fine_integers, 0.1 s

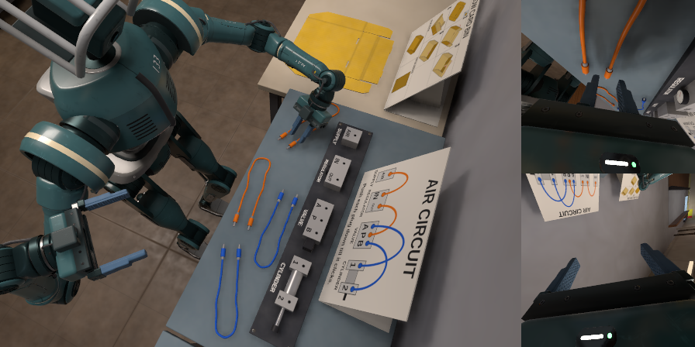R 288 -286 1266, 66 74 -13, -74 67 5, 110. L 422 227 893, -26 -53 -81, 90 -44 0, 32. Base. Camera 604 -342 1836, -22 38 -90, 91 41 -5
28789,-28557,126584,-6736,16103,6662,11000,42230,22733,89320,23019,14336,-7546,3246,0,0,0

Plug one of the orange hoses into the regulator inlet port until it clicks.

28802,-28574,126581,-6738,16101,6662,11000,41934,21983,87620,22976,14386,-7518,3247,-4,1,0
